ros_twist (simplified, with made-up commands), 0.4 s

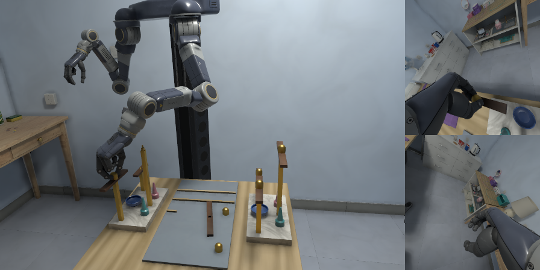R 331 -329 394, 0 0 -100, 100 0 0, 30, tips 15 24 125, 24 70 126, 7 69 125, -10 40 66, -21 39 59. L 571 344 193, 0 0 -100, -95 33 0, 12, tips 28 -33 123, 19 -63 126, 6 -57 124, -10 -42 56, -22 -42 51. Base. Camera 964 1116 605, -68 -65 -34, -68 73 -5

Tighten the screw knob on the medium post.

right_twist: {linear: {x: 0.000, y: -0.001, z: 0.000}, angular: {x: 0.00, y: 0.00, z: 0.00}}
right_gripper: {position: 0.030}
right_thumb: {thumb_x: 0.000, thumb_y: 0.000, thumb_z: 0.000}
right_index: {index_x: 0.000, index_y: 0.000, index_z: 0.000}
right_middle: {middle_x: 0.000, middle_y: 0.000, middle_z: 0.000}
right_ring: {ring_x: 0.000, ring_y: 0.000, ring_z: 0.000}
right_little: {little_x: 0.000, little_y: 0.000, little_z: 0.000}
left_twist: {linear: {x: -0.001, y: 0.001, z: 0.000}, angular: {x: 0.00, y: 0.00, z: 0.57}}
left_gripper: {position: 0.025}
left_thumb: {thumb_x: 0.001, thumb_y: 0.030, thumb_z: 0.003}
left_index: {index_x: 0.001, index_y: -0.030, index_z: 0.004}
left_middle: {middle_x: 0.000, middle_y: -0.027, middle_z: 0.003}
left_ring: {ring_x: 0.000, ring_y: 0.001, ring_z: 0.004}
left_little: {little_x: 0.001, little_y: 0.002, little_z: 0.004}
cmd_vel: {linear: {x: 0.000, y: 0.000}, angular: {z: 0.000}}
